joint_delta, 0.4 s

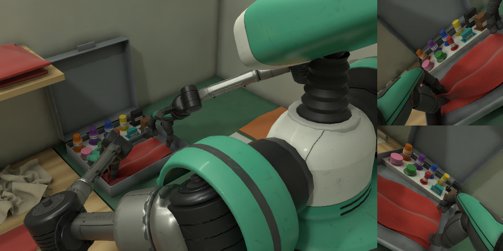R joints 90 33 -109 82 -132 42 -108, 627 -113 57, 5 7 -100, 100 6 5, 58, tips 15 11 124, 24 83 126, 7 83 125, -10 40 66, -21 39 60. L joints 66 31 -81 82 30 -56 66, 610 87 29, 6 -5 -100, -100 1 -6, 2, tips 15 -35 125, 23 -51 126, 5 -53 126, -9 -40 60, -21 -39 54. Torso joints 257. Base. Camera -194 457 789, 63 -53 -56, -64 -77 0

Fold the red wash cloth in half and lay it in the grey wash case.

R500500500500500500500501t500500500i499500499m500500500r500500500l500500500 L502501501502502497499498t505463482i495518491m500518490r499499497l500499497 B500500500
